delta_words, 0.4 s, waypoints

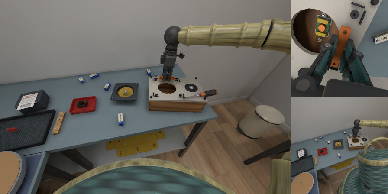R 132 424 587, 0 100 0, 3 0 100, 17. Base. Head 3 46. Camera 568, 0 72 69, 100 0 0

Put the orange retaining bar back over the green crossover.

R left 2 down 32 near 57 tipaway 0 close 17 B500500500
